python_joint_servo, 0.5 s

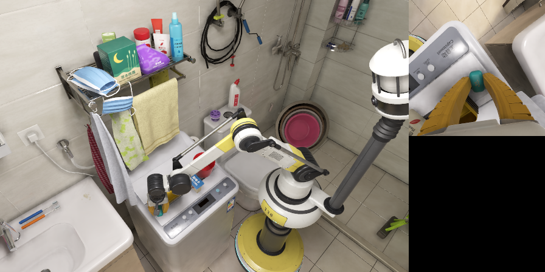R joints 32 50 131 -5 87 85, 578 -371 891, 0 -11 -99, 89 -44 5, 29. Torso joints 142. Camera 855 252 2076, -47 -52 -71, -74 67 0
arm.servo_j([0.558, 0.879, 2.295, -0.092, 1.515, 1.479])
arm.gripper.move(0.029)
torso.move(0.142)

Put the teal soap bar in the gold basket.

arm.servo_j([0.554, 0.823, 2.249, -0.096, 1.512, 1.408])
arm.gripper.move(0.024)
